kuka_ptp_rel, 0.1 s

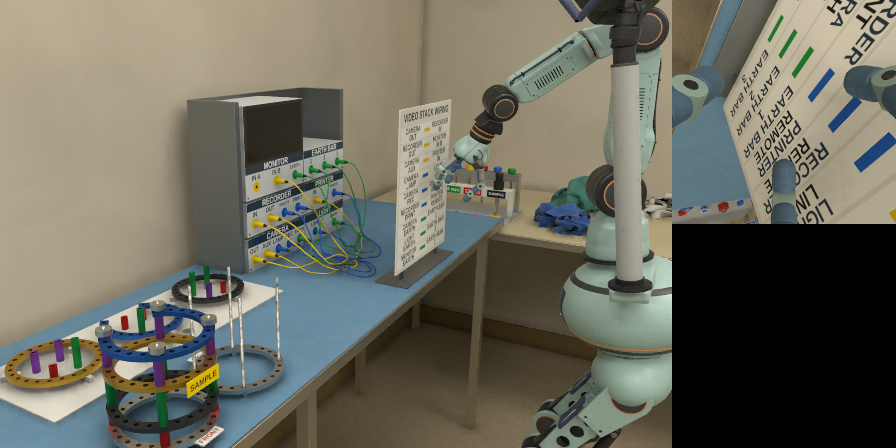R joints -20 -16 133 -23 31 37, 361 90 238, 45 0 -89, 89 1 45, 81, tips 0 -48 146, 42 24 147, -42 24 146. Torso joints 271. Base. Camera -179 1645 606, 48 -83 -28, -87 -50 0

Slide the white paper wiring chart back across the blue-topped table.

PTP_REL {A1 0.13, A2 -0.09, A3 -0.31, A4 0.01, A5 -0.11, A6 -0.16}
SET_torso({t1 -8.9})
SET_base({forward 0.3, left 0.0, turn_left 0.00})
